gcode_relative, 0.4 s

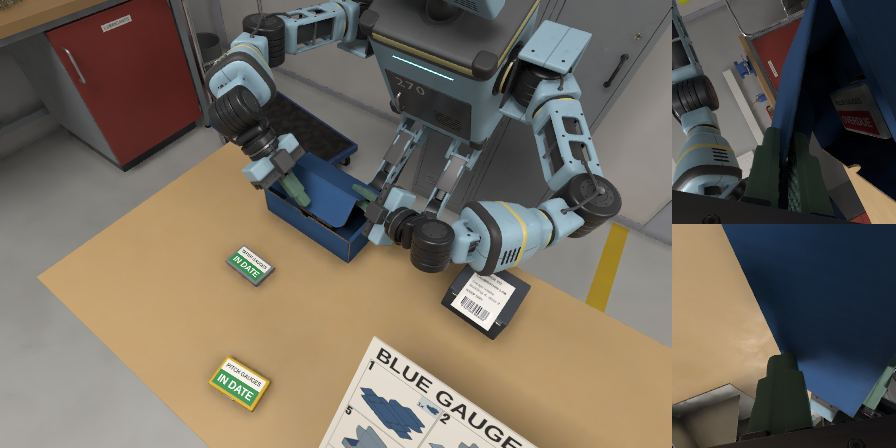R 633 7 144, -12 61 -78, -99 1 15, 0. L 544 78 138, -27 -94 -23, 62 1 -78, 8. Base. Camera 1000 362 712, -50 -37 -79, -62 79 3

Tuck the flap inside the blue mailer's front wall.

T1 G91 G1 X-22.8 Y0.2 Z-21.4 A0.1 B7.7 C-0.1 S0.1
T2 G91 G1 X2.7 Y-1.3 Z-4.1 A-0.8 B3.2 C0.0 S0.3
